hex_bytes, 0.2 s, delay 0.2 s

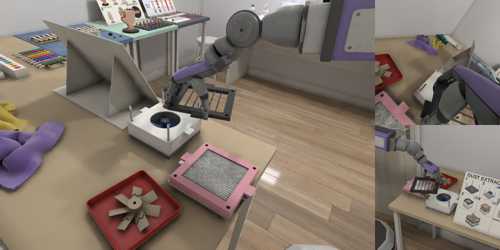R 7 304 493, -3 100 -9, -91 1 42, 91, tips 16 -7 123, 21 98 121, 4 100 123, -12 105 119, -28 94 103. Base. Camera 1216, 3 58 81, 100 -5 0

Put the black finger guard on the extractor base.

7F981B7FF8247FA6672EA800800800800800800800800800800800800800800800800800800
